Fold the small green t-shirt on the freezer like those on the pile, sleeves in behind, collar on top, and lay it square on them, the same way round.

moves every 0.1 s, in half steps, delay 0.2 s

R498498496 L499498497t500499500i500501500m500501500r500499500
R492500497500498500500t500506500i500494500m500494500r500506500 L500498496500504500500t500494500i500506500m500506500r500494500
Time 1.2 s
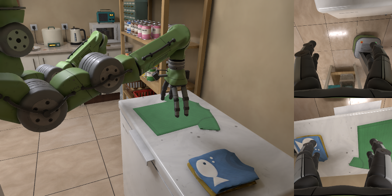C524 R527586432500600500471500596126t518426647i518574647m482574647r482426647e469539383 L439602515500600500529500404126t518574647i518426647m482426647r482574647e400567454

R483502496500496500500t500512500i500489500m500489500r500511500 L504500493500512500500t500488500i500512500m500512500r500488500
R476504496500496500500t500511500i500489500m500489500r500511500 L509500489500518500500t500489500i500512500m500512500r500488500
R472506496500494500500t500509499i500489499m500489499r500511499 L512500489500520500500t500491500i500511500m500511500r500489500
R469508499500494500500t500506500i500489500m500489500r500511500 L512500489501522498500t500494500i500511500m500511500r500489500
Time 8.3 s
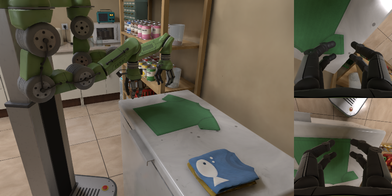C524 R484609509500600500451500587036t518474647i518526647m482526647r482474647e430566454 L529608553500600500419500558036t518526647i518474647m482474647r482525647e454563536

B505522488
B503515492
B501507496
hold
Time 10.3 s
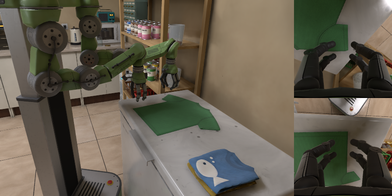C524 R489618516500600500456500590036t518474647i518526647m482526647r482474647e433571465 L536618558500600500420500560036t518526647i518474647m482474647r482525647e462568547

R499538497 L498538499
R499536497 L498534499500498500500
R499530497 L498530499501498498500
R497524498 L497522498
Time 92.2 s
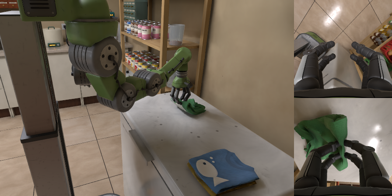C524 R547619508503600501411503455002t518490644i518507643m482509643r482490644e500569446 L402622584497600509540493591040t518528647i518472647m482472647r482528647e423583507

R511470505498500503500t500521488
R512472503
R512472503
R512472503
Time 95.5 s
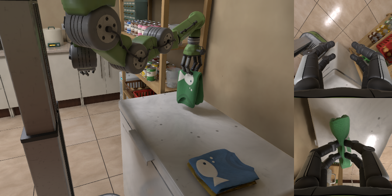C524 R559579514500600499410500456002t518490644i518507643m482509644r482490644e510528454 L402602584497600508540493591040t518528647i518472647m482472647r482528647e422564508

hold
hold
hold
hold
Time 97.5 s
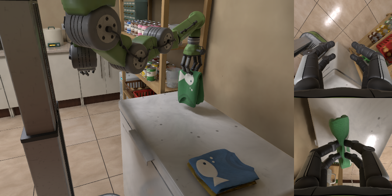C524 R559579514500600499410500456002t518490644i518507643m482509644r482490644e510528454 L402602584497600509540493591040t518528647i518472647m482472647r482528647e422564508

hold
hold
hold
R499496490502506501500
R500496486502512501500
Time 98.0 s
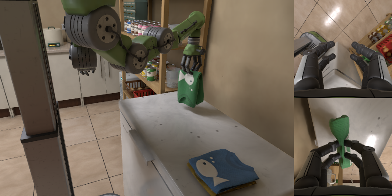C524 R559579514500600499410500456002t518490644i518507643m482509644r482490644e510528454 L402602584497600509540493591040t518528647i518472647m482472647r482528647e422564508

R502498482500514500500
R500496481500514500500
R501496479499516502500
R501496479499516502500
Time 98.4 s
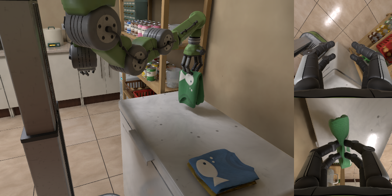C524 R559579512500600500408500462002t518490644i518507643m482509644r482490644e510530453 L402602584497600509540493591040t518528647i518472647m482472647r482528647e422564508

R501496477500518500500
R502496475500518500500
R502496475500520500500
R503496473498520499500
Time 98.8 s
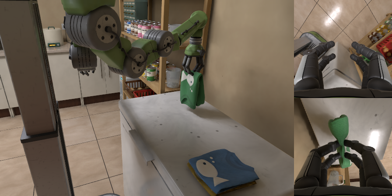C524 R559578509499600500404499472002t518490644i518507643m482509644r482490644e510531451 L402602584497600509540493591040t518528647i518472647m482472647r482528647e422564508

R502496471500520500500
R502496471500522500500i500472483
R503496469500524500500
R503496469500524500500
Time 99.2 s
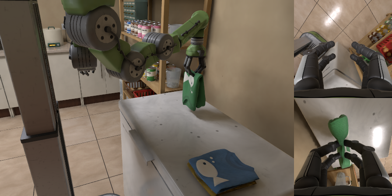C524 R560578504500600499401500486001t518490644i518507643m482509644r482490644e510533447 L402602584497600509540493591040t518528647i518472647m482472647r482528647e422564508

R504494467499524502500
R504494467499524502500
R504496464500526500500
R505496463500526500500e499500480
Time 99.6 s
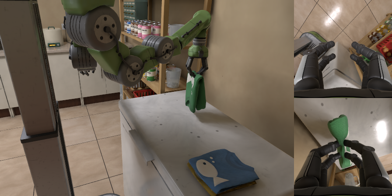C524 R561577497500600500400500504001t518490644i518507643m482509644r482490644e510535443 L402602584497600509540493591040t518528647i518472647m482472647r482528647e422564508

R505494463500526500500e499496480
R505494463500526500500e500500481
R504498460499528502500e499502480 Le500502500
R506496461500528500500
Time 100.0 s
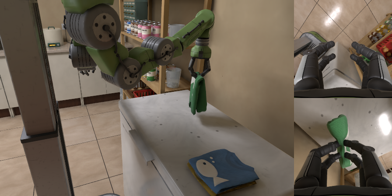C524 R563576489500600500403500525001t518490644i518507643m482509644r482490644e509536439 L402602584497600509540493591040t518528647i518472647m482472647r482528647e423563508

R507494459498530499500 L498498499
R507494459498530499500
R505496458500530500500
R507496457500530500500
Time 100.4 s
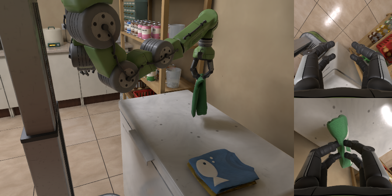C524 R565575481500600500411500545001t518490644i518507643m482509644r482490644e508537434 L402602584497600508540493591040t518528647i518472647m482472647r482528647e422564508

R508494458499530502500
R508496458499530502500
R509498456500532500500
R508496455500532500500
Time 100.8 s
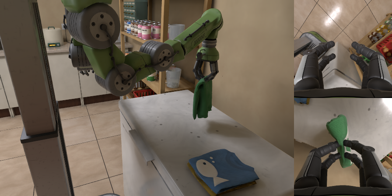C524 R566575473500600500423500564001t518490644i518507643m482509644r482490644e508538429 L402602584497600509540493591040t518528647i518472647m482472647r482528647e422564508

R508494455500532500500
R508496458500532500500
R510498454500532500500
R509496456500532500500
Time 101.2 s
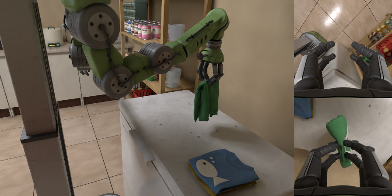C524 R568574464499600500441499581001t518490644i518507643m482509644r482491644e508539425 L402602584497600509540493591040t518528647i518472647m482472647r482528647e422564508

R509496456499532502500
R511496457499532502500
R512498455498532499500
R510498454498532499500
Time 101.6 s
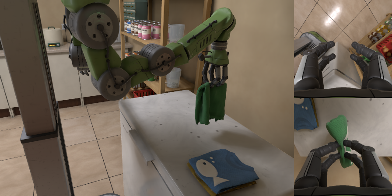C524 R571574456500600501459499591001t518490644i518507643m482509644r482491644e508539420 L402602584497600509540493591040t518528647i518472647m482472647r482528647e422564508

R509498456500532500500
R511498457500532500500
R511498457500530500500
R511498457500530500500e502494482 Le500502500
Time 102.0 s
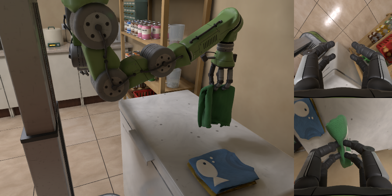C524 R574573446499600500485500599001t518490644i518507643m482509644r482491644e508538416 L402602584497600509540493591040t518528647i518472647m482472647r482528647e422564508

R512498460500532500500e505498484
R512498460500530500500e507502485
R512498460500530500500e505498484
R512498460498530499500e503494485 Le500500500
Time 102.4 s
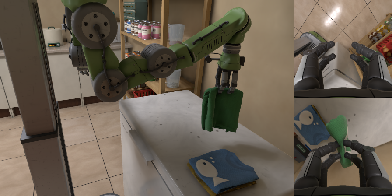C524 R576573437499600500509500600001t518490644i518507643m482509644r482491644e509538412 L402602584497600509540493591040t518528647i518472647m482472647r482528647e422564508

R510500462498530499500e506500487
R510500462500528500500e509504487
R511498464500528500500e509500487
R511498464500528500500e504494486 Le500502500
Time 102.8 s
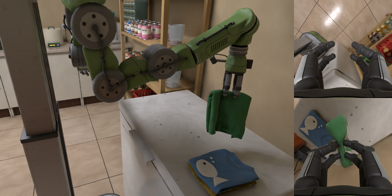C524 R579573429500600500531500595001t518490644i518507643m482509644r482491644e510538409 L402602584497600509540493591040t518528647i518472647m482472647r482528647e422564508

R510500466501526498500e506498487
R510498466501526498500e508502488
R510498466500526500500e509500489
R509498468500526500500e509496489
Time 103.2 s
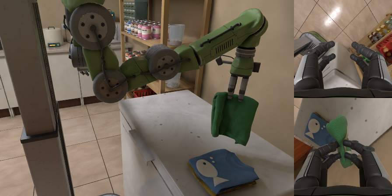C524 R582573422500600501550500587001t518490644i518507643m482509644r482491644e511537406 L402602584497600509540493591040t518528647i518472647m482472647r482528647e422565508

R508500469498524499500e508498491
R508500469498524499500e508500491
R508500472500524500500e508498491
R507498474500522500500e508494491
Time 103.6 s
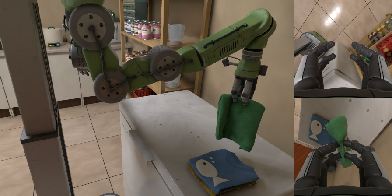C524 R585573415500600500565500576001t518490644i518507643m482509644r482491644e513537404 L402602584497600509540493591040t518528647i518472647m482472647r482528647e422565508

R507498474500522500500e508496491
R506500475501520498500e508500491
R505500477501520498500e507498493
R507498478500520500500e505492492 Le500502500
